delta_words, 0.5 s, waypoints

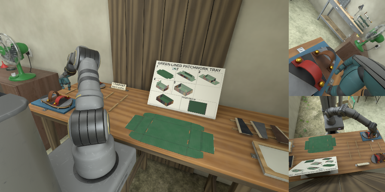R -484 382 836, 1 100 0, -93 1 37, 21, tips 12 17 104, 13 63 105, 6 37 59. Base. Camera 486, 1 45 89, 100 -3 0

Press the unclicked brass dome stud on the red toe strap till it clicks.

R right 30 up 81 near 46 open 15t501490500i500510500m500500502
